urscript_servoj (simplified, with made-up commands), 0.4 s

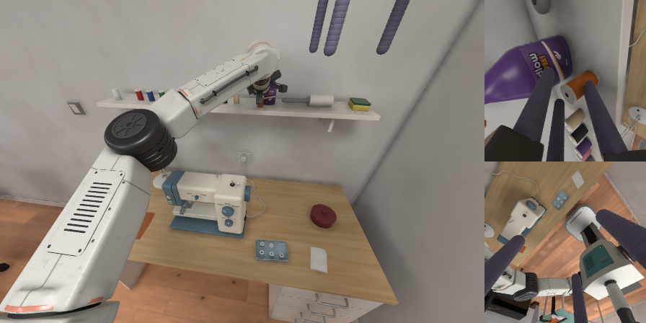R joints 166 1 29 50 61 -160 94, 503 -106 792, 0 0 -100, 0 -100 0, 116. L joints 114 8 91 48 -86 -81 -24, 901 38 606, 79 0 -62, -62 0 -79, 48. Torso joints 761. Camera 143 13 795, 80 12 -59, 14 -99 0
right: servoj([2.8899, 0.0257, 0.5051, 0.8809, 1.0723, -2.7960, 1.6473])
right: rq_move(0)
left: servoj([1.9830, 0.1445, 1.5802, 0.8330, -1.5012, -1.4155, -0.4219])
left: rq_move(150)
set_torso([0.761])

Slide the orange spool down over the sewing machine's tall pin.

left: servoj([1.9848, 0.1424, 1.5806, 0.8292, -1.4990, -1.4175, -0.4235])
left: rq_move(196)
